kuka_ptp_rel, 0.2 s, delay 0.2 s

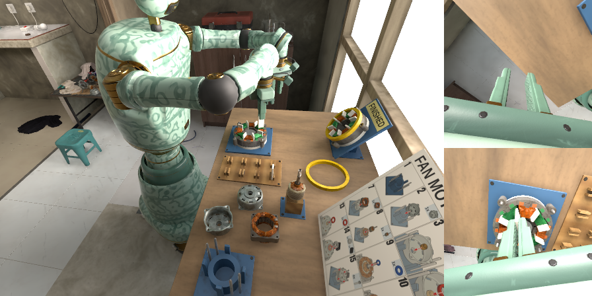R joints 111 21 -96 100 -116 104 24, 488 -50 109, 0 -1 -100, 39 -92 1, 4. L joints 91 35 -72 99 127 -129 -128, 532 161 100, 0 0 -100, -82 -57 0, 24. Torso joints 221. Base. Camera 534 -807 593, -20 74 -64, 98 21 -7

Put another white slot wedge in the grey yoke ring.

R: PTP_REL {A1 -0.58, A2 -0.14, A3 -0.23, A4 -0.03, A5 -0.39, A6 -0.47, A7 0.35}
R: GRIP(0.0)
